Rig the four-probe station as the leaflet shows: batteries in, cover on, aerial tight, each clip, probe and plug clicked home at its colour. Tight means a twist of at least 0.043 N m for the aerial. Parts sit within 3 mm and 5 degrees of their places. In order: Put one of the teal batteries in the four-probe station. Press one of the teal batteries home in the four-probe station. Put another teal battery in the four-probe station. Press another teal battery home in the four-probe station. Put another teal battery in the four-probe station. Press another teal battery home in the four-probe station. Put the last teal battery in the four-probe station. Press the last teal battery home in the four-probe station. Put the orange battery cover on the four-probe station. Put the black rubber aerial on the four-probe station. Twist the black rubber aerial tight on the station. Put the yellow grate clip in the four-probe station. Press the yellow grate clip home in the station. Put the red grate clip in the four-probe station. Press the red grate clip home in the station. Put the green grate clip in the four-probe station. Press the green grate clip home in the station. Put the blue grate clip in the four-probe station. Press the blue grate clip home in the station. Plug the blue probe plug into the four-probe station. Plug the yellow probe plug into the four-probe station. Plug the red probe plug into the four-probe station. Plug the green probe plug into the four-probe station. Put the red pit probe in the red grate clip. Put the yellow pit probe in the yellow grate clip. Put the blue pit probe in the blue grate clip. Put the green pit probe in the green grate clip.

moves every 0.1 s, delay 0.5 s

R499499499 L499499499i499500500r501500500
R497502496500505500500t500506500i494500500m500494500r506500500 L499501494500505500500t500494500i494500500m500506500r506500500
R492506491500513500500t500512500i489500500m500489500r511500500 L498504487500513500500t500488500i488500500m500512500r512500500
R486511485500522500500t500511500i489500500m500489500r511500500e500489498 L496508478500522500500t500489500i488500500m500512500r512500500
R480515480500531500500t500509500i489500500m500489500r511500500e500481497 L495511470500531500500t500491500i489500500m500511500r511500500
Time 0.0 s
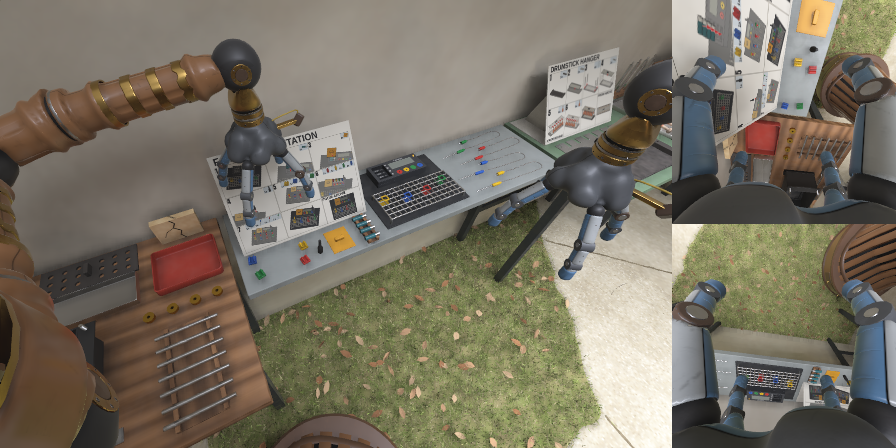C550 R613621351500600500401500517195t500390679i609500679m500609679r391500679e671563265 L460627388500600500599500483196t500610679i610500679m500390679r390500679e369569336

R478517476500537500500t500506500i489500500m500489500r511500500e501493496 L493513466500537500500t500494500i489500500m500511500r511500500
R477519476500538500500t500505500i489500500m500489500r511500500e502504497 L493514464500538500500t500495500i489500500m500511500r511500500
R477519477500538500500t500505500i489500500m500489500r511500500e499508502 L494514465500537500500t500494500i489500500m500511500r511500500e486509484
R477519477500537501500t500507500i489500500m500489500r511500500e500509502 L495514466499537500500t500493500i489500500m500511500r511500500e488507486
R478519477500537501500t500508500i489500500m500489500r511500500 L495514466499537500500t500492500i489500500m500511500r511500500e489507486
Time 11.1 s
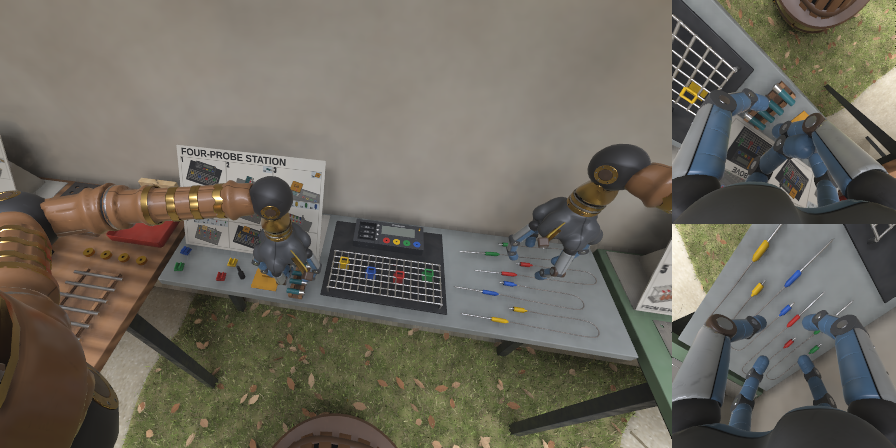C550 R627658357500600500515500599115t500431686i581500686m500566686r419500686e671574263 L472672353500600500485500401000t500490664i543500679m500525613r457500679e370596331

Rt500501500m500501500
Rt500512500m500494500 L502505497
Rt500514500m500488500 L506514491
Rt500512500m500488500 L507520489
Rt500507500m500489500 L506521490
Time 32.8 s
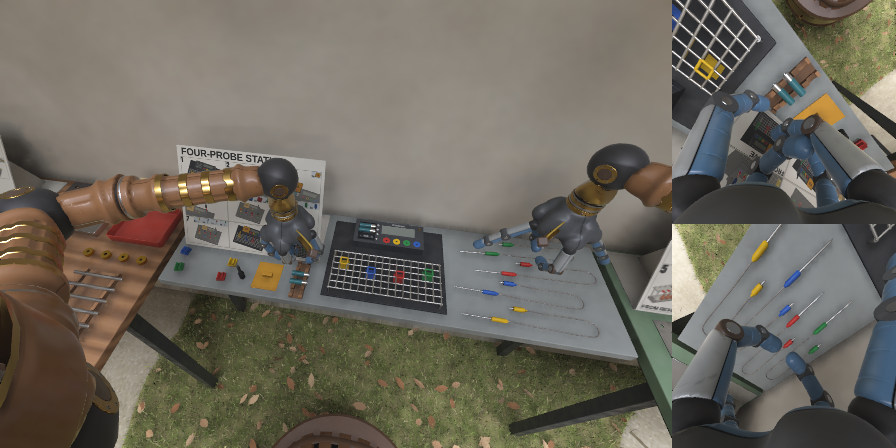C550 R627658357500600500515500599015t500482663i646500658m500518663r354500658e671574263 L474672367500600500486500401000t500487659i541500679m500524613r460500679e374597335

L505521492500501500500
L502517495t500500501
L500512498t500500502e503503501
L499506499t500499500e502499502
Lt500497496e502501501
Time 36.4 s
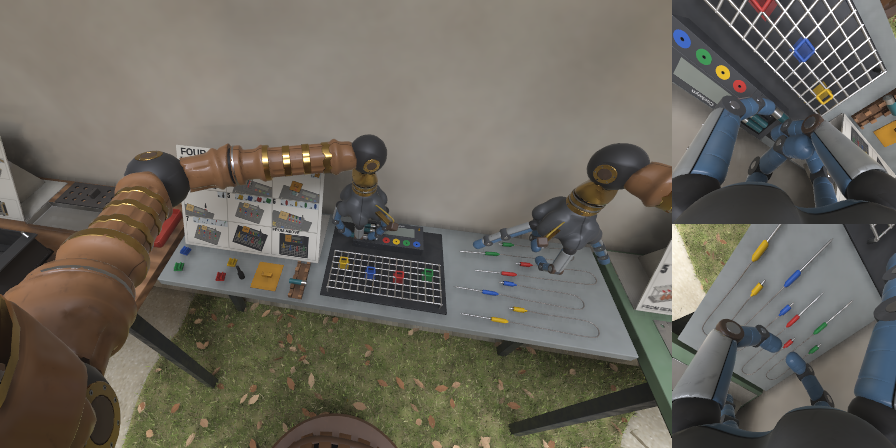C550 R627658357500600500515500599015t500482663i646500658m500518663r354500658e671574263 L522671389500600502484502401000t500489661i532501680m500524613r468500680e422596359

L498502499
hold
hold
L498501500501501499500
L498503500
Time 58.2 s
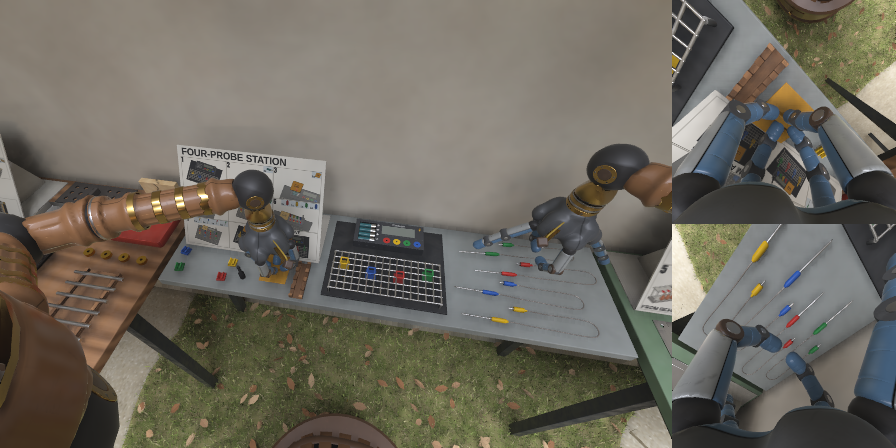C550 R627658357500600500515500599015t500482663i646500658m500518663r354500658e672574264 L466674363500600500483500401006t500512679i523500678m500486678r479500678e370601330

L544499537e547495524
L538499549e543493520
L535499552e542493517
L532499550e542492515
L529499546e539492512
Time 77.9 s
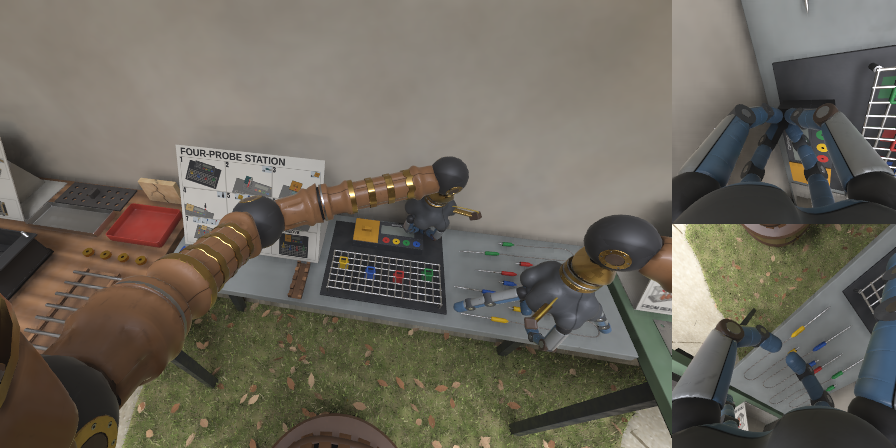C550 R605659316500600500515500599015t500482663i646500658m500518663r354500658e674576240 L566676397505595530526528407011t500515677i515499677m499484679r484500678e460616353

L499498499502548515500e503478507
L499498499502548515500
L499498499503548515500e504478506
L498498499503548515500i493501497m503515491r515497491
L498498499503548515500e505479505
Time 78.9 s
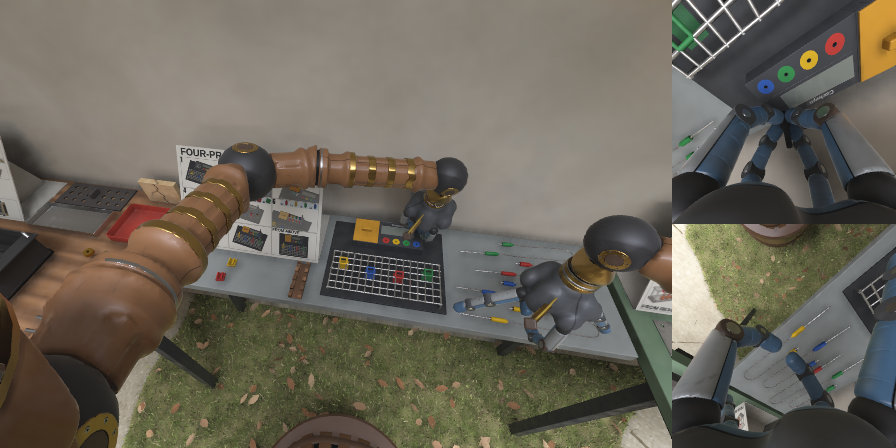C550 R605660316500600500515500599015t500482663i646500658m500518663r354500658e674576240 L566676397505595530401502512011t500516678i514500676m499486678r483501679e459592362

L498498499503546514500
L498498499503545514500
L499499500502532510500
L499499500501513504500t499489494i491500495r513498493
L499499500501502501500
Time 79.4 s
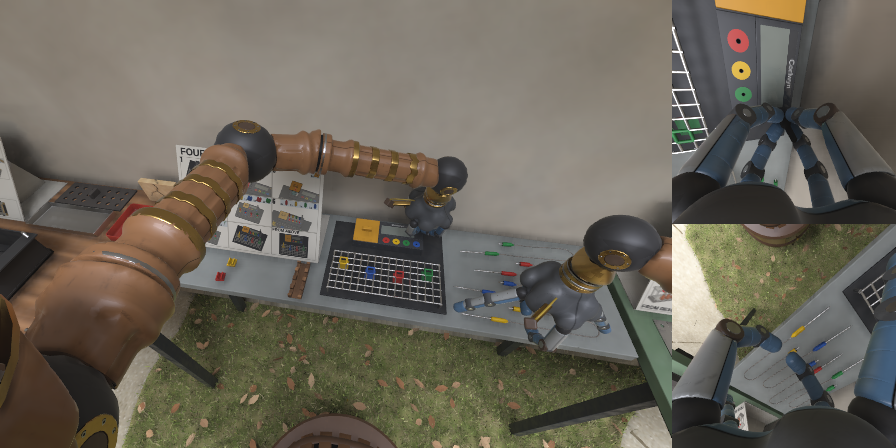C550 R605659316500600500515500599015t500482663i646500658m500518663r354500658e674576240 L566676397506595529449477583011t500517679i515501677m500487677r484501678e461581363

Lt499491495i492500496m500508496r510498495
hold
Lt500496498i496500498m500504498r504499498
L498499499t500501500i500500499m500501500r500501500
Li501500500m500499500r499500500
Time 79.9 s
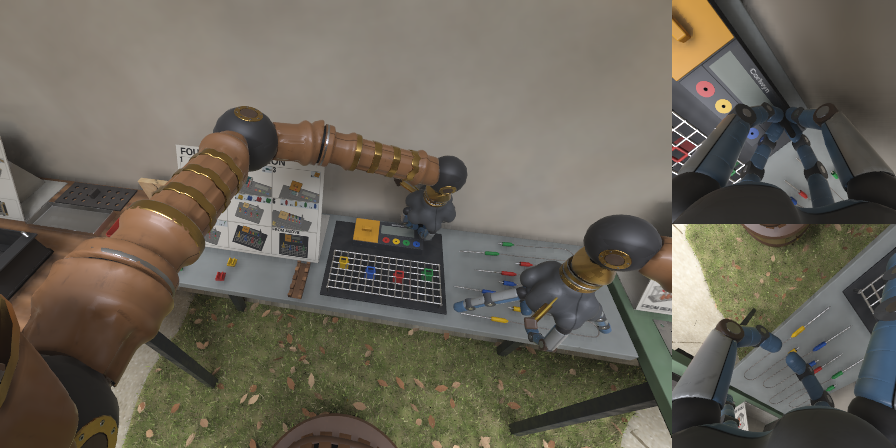C550 R605659316500600500515500599015t500482663i646500658m500518663r354500658e675576241 L566676397506595529496471596011t500517679i516501678m500486677r485500678e462578364

Lt500502500i502500500m500499500r498500500
Li502500500m500498500
Lt500503500i503500500m500497500r497500500
Li501500500
Li501500500
Li501500500m500498500
Lm500498500r499500500
Li502499501m500497501r498500501
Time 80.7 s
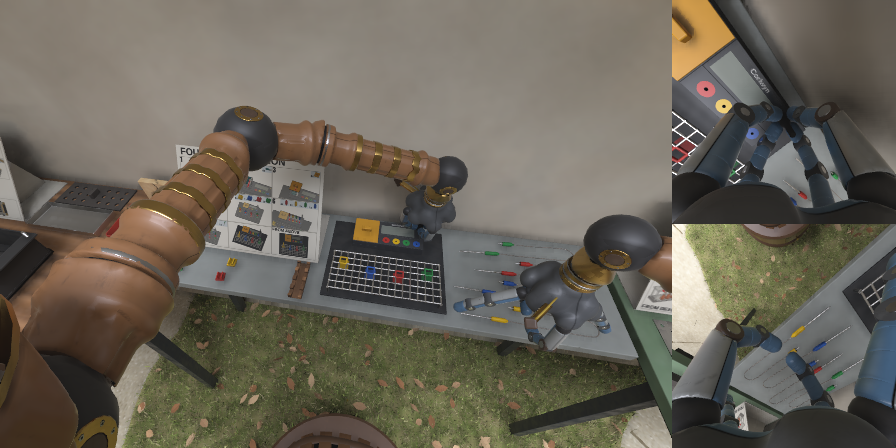C550 R605659316500600500515500599015t500482663i646500658m500518663r354500658e674576240 L565676397505595530495471595017t500520679i518501678m500484678r482500678e462578364

hold
L499499499499486496500e503503499
L499499499498467490500r499500500
L499500499498457486500e498516498
L499500500498454485500
L499499500498454485500e500516498
L499499499498454486500
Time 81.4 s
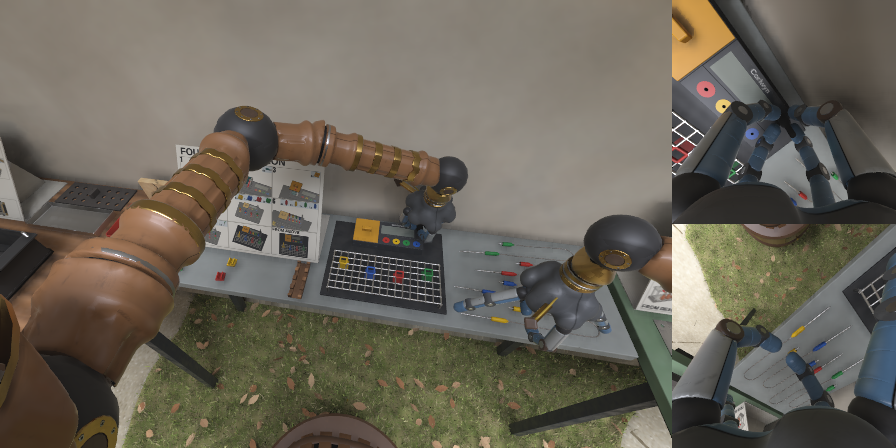C550 R605659316500600500515500599015t500482663i646500658m500518663r354500658e674576240 L565676397505595530493471595023t500522679i521500679m500479678r479500679e462578364

L499499499498454486500
L499500499497454485500e500519496
L499499499498453485500
L498498499498452485500
L499500499497452485500e502521494
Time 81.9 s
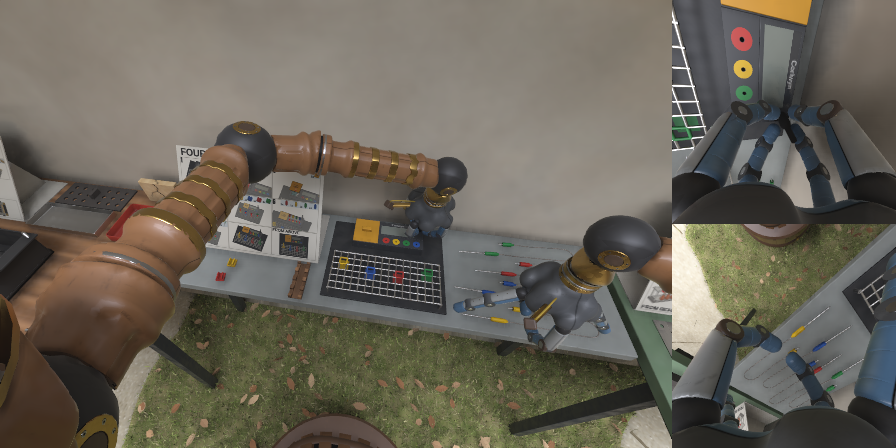C550 R605659316500600500515500599015t500482663i646500658m500518663r354500658e675576240 L566676397505595530419487557024t500522679i521500679m500479678r478500679e460586363

L499500499497452485500
L500499499498452485500
L499499499498452485500e503521492
L499499499498451485500
L499499499498451485500e505521491
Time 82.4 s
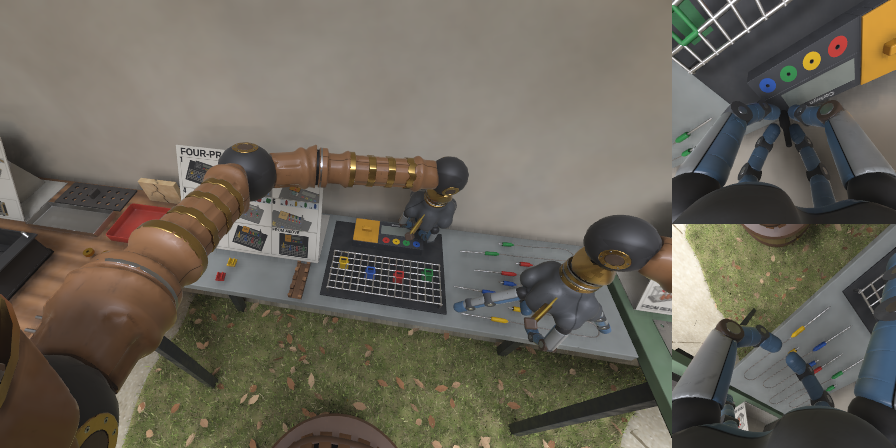C550 R605659316500600500515500599015t500482663i646500658m500518663r354500658e674576240 L565676397505595530405514471024t500522679i521500679m500479678r478500679e459597360

L499500498498452485500
L499499499498452485500e506522489
L499500499498452485500
L499500499498452485500e507521488
L499500499498451485500
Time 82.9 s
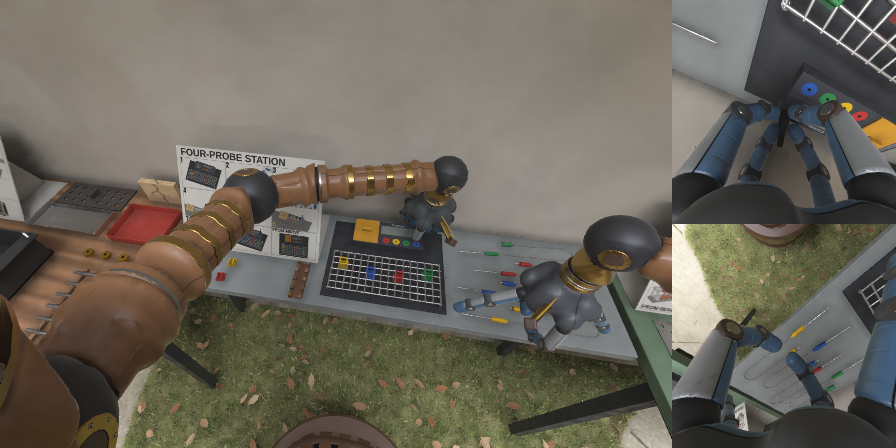C550 R605660316500600500515500599015t500482663i646500658m500518663r354500658e675576240 L566676397505596529473529408024t500522679i521500679m500479678r478500679e460610356

L499499499498451485500e509519487
L499499499499459488500
L499499499500479494500
hold
hold
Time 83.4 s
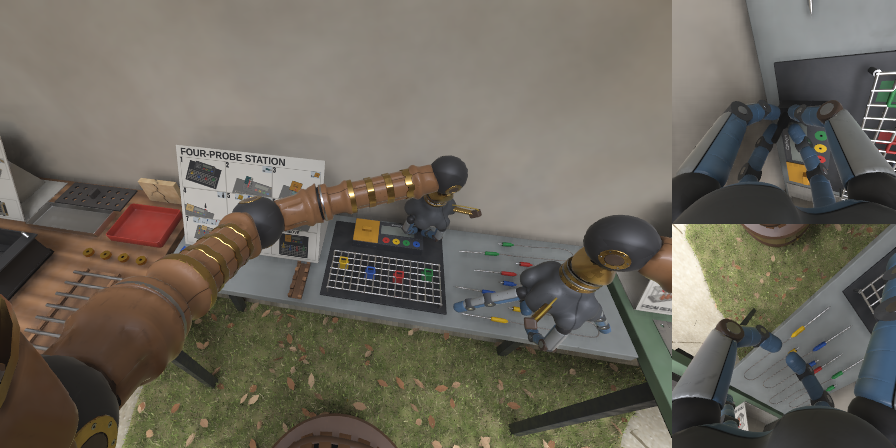C550 R605659316500600500515500599015t500482663i646500658m500518663r354500658e674576240 L566676397505596529564519426024t500522679i521500679m500479678r478500679e462622349

Lt500497499i499500500m500501500r502500500
L499498499500500500500t500494499i495500500m500504500r505500500
Lt500494500
L499499499t500496500i495500500m500505500r506500500
Lt500497500i499500500m500505500r505500500
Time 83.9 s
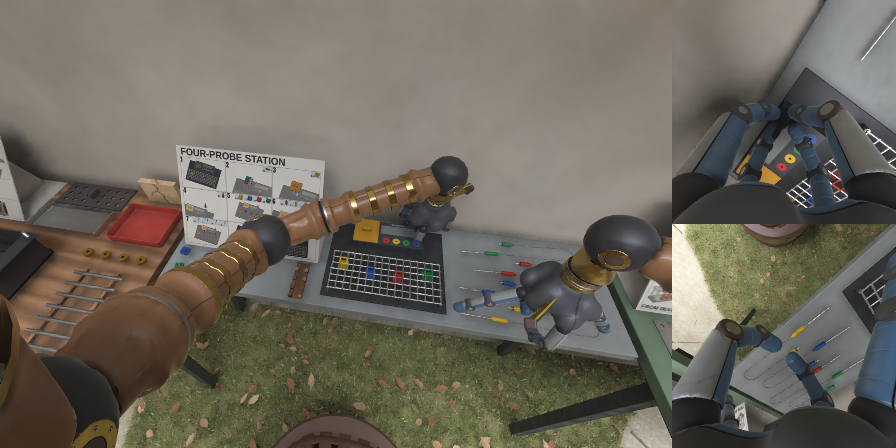C550 R605659317500600500515500599015t500482663i646500658m500518663r354500658e674576241 L566676397505596529593507463024t500522679i521500679m500479678r478500679e464627346

Lt500498499i496500498m500503499r504500498
Lt500495497i491500495m500507496r507500495
Lt500493495i488500493m500509493r509500493
Lt500494496m500509494
Lm500508495r508500495
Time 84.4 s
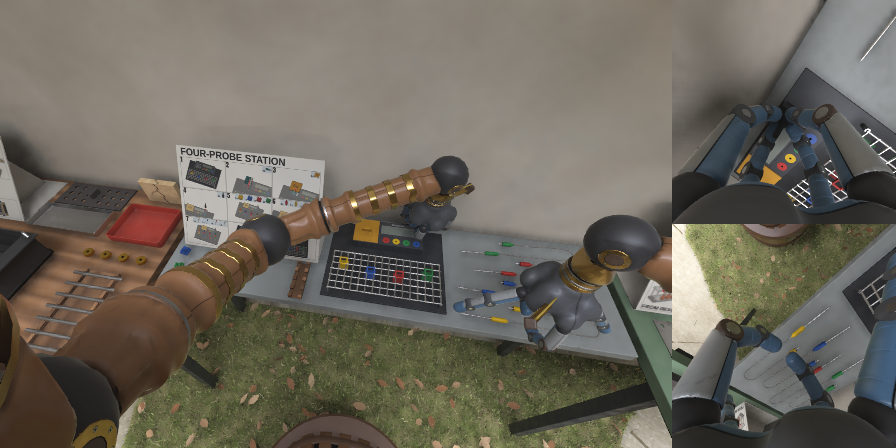C550 R605659317500600500515500599015t500482663i646500658m500518663r354500658e674576241 L566676397505596529593507463014t500516679i518500680m500483679r483500680e464627346

L498498499501501500500i490500495r508500496
L498498499501517505500
L499498499502536511500e496482512
L499498499503546514500t500494497i489500494m500509495r510499495
L498498499502549515500t500493497i488501494m501512494r512499494e496477514
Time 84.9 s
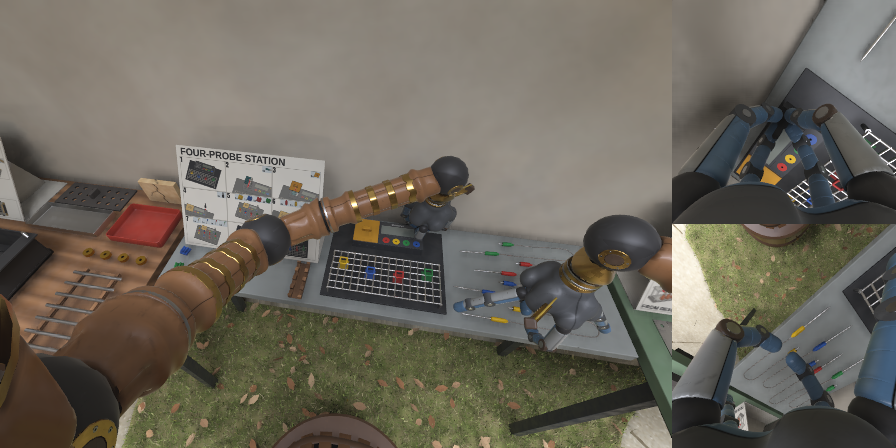C550 R605659316500600500515500599015t500482663i646500658m500518663r354500658e674576240 L566676397504596529593507463012t500515678i516500678m500484678r484500678e464627346

L498498499502549515500t500492496i487502493m502513493r513499493
L499498499502548515500m502514492e498476512
L499498499502548515500
L499498500502548515500t500493496m502515491e500474511
L499498500503548515500
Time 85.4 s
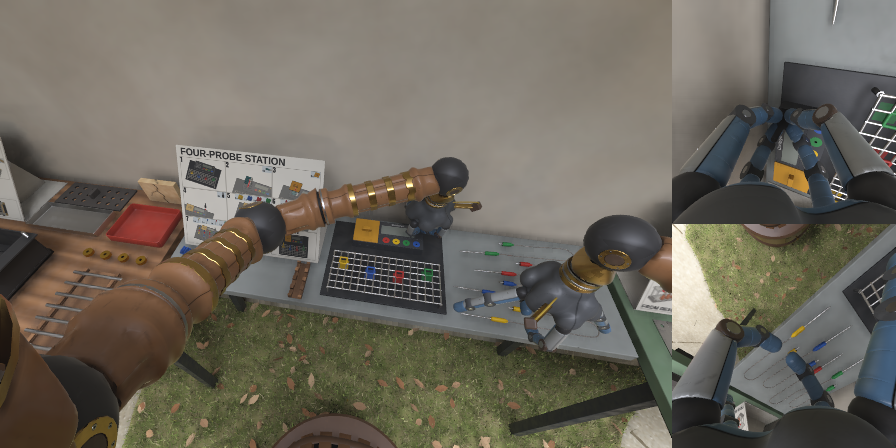C550 R605659316500600500515500599015t500482663i646500658m500518663r354500658e674576240 L566676397505595530549524416012t500514678i516499678m499483678r484501678e461619351

L499498500503549515500
L499499499502549515500e502477508
L499499499503548515500i490501495m503514492r514498492
L499498499503548515500
L499498500503548515500e504479505
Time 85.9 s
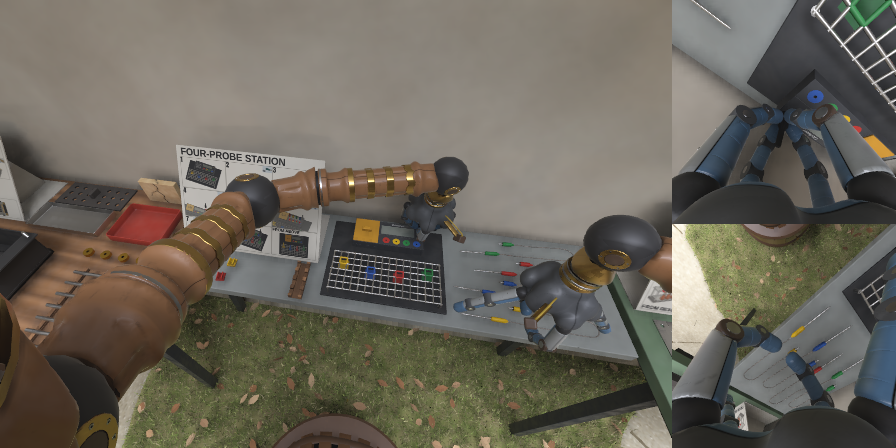C550 R605659316500600500515500599015t500482663i646500658m500518663r354500658e675576240 L566676397505595530456529415012t500515678i514500677m499483678r484501678e459606357

L499499500503548515500
L499499499503547515500i491501496m503512493r515497491e507479504
L499499499503546515500
L499499499503546515500
L499499499502546514500e505484502
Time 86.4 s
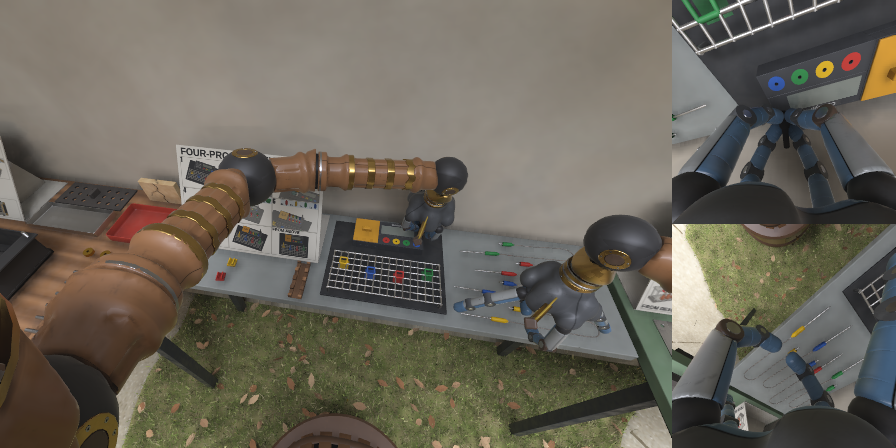C550 R605659316500600500515500599015t500482663i646500658m500518663r354500658e675576240 L566676397505595530401509488011t500515678i514500677m499484677r483501679e459594361

L499499499502546514500t499490494m503510495
L499499499503546514500e506485501
L499499499503546514500t499489494m502508496r514498492
L499499499503537512500
L499499499502519506500e506493500
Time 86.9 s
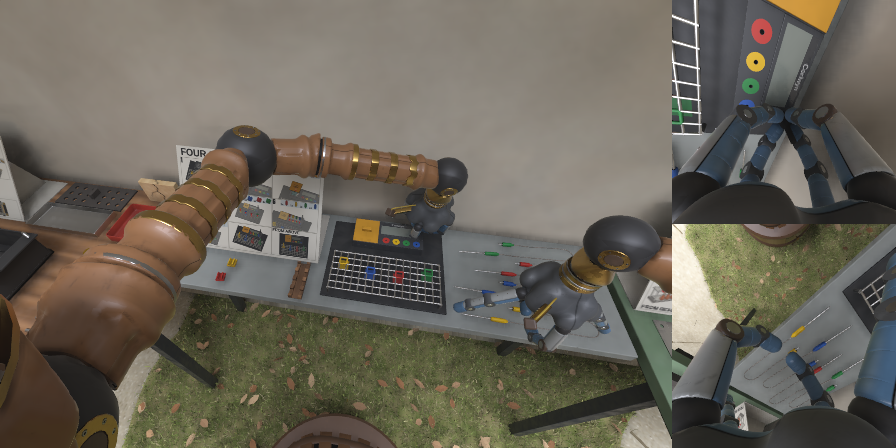C550 R605660316500600500515500599015t500482663i646500658m500518663r354500658e674576240 L566676397505595529430483569011t500516679i515501678m500486676r484501678e461584363

Li488500493m500508496r512499493
Lt499490495i490500495m500505498r510499495
Lt499492495i493500496m500503499r508499496
Lt500495498i496500498m500502500r504500498
Lt500499500i499500500m500501500r501500500
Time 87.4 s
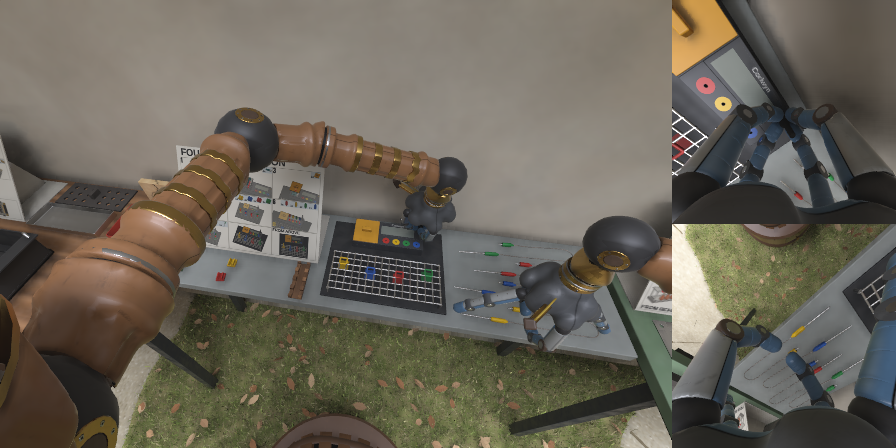C550 R605660316500600500515500599015t500482663i646500658m500518663r354500658e674576240 L566676397505595530496471596011t500516679i516501679m501486676r485500678e463577364

Lt500501500i501500500m500500499r499500500
Lt500501499m500499499r499500499
Lt500502499i502500499m500498499r498500499
Lt500502499i503500499m500497500r498500499
Lt500503500i503500500m500497500r497500500
Li503500500
Li502499500m499498501r498500501
Li501499500m499498502r498500501
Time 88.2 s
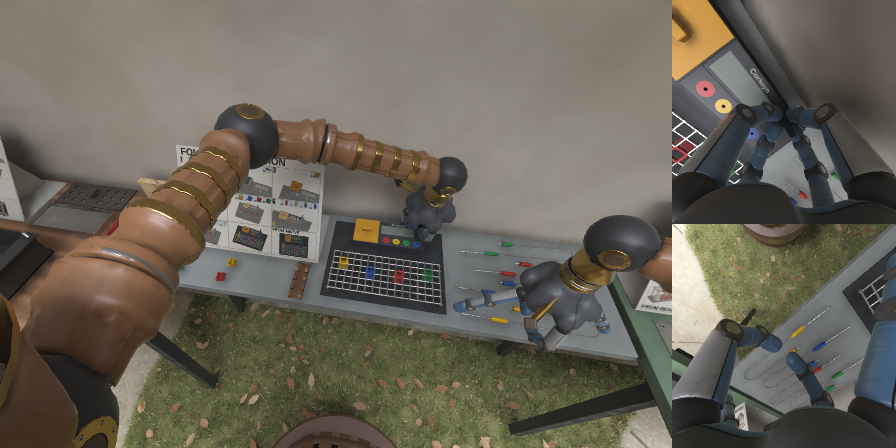C550 R605659316500600500515500599015t500482663i646500658m500518663r354500658e674576240 L566676397505595530496471595015t500519679i517501679m501484676r483501678e463577364

L498499499499491497500
L499499499498473492500m500498502
L499500499498459487500m500499501e499516498
L499500499498454486500
L499499499498454486500e501515498
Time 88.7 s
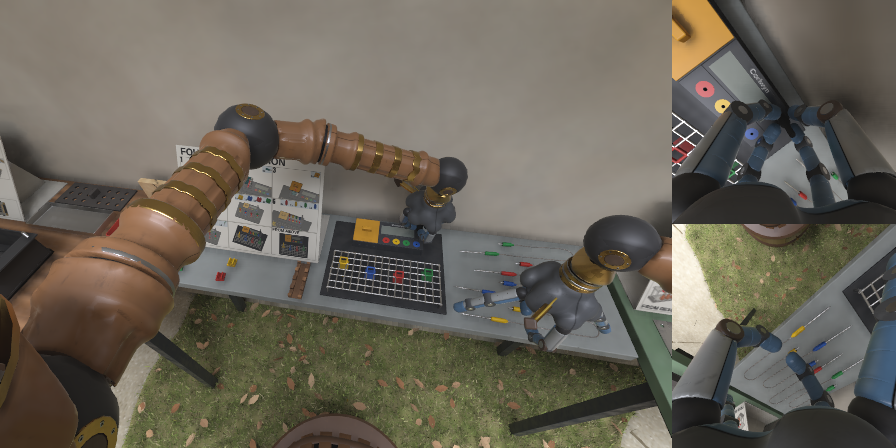C550 R605659316500600500515500599015t500482663i646500658m500518663r354500658e674576240 L566676397505595530496470595022t500522679i521501678m501480677r480501678e463577364

L499499499498454486500
L499499499498454485500
L498499499498454485500e498520496
L498500500498454486500
L499499500497453485500e502519495
